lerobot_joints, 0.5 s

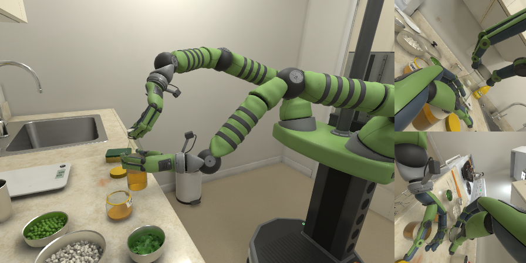R joints 16 61 52 63 -46 35 -76, 887 -88 189, 64 -5 -77, 6 100 -1, 35, tips 16 10 147, 23 61 144, 6 59 144. L joints -39 87 -48 68 3 -46 114, 896 -125 98, 50 -86 -9, -87 -50 -4, 41, tips 15 -3 148, 24 -62 143, 6 -55 145. Torso joints 537. Camera 1000 530 408, -44 -83 -34, -89 46 2
{"right_j1.pos": 16.0, "right_j2.pos": 61.5, "right_j3.pos": 51.8, "right_j4.pos": 62.6, "right_j5.pos": -46.2, "right_j6.pos": 35.5, "right_j7.pos": -76.2, "right_grip.pos": 29, "right_thumb_x.pos": 16.1, "right_thumb_y.pos": 10.1, "right_thumb_z.pos": 146.7, "right_index_x.pos": 22.7, "right_index_y.pos": 60.7, "right_index_z.pos": 144.3, "right_middle_x.pos": 6.2, "right_middle_y.pos": 59.0, "right_middle_z.pos": 144.1, "left_j1.pos": -38.8, "left_j2.pos": 87.3, "left_j3.pos": -48.2, "left_j4.pos": 68.0, "left_j5.pos": 3.3, "left_j6.pos": -46.4, "left_j7.pos": 113.9, "left_grip.pos": 35, "left_thumb_x.pos": 15.4, "left_thumb_y.pos": -2.6, "left_thumb_z.pos": 147.6, "left_index_x.pos": 23.8, "left_index_y.pos": -62.3, "left_index_z.pos": 143.1, "left_middle_x.pos": 6.1, "left_middle_y.pos": -54.9, "left_middle_z.pos": 145.3, "t1.pos": 536.6}

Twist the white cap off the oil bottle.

{"right_j1.pos": 16.2, "right_j2.pos": 71.7, "right_j3.pos": 66.0, "right_j4.pos": 43.6, "right_j5.pos": -38.0, "right_j6.pos": 60.3, "right_j7.pos": -109.3, "right_grip.pos": 16, "right_thumb_x.pos": 14.1, "right_thumb_y.pos": 17.1, "right_thumb_z.pos": 147.7, "right_index_x.pos": 21.7, "right_index_y.pos": 52.5, "right_index_z.pos": 141.7, "right_middle_x.pos": 6.1, "right_middle_y.pos": 55.1, "right_middle_z.pos": 142.5, "left_j1.pos": -38.5, "left_j2.pos": 87.6, "left_j3.pos": -48.0, "left_j4.pos": 67.9, "left_j5.pos": 3.4, "left_j6.pos": -46.7, "left_j7.pos": 114.1, "left_grip.pos": 22, "left_thumb_x.pos": 16.0, "left_thumb_y.pos": -32.7, "left_thumb_z.pos": 148.7, "left_index_x.pos": 20.4, "left_index_y.pos": -38.9, "left_index_z.pos": 135.3, "left_middle_x.pos": 5.5, "left_middle_y.pos": -44.2, "left_middle_z.pos": 141.4, "t1.pos": 536.4}
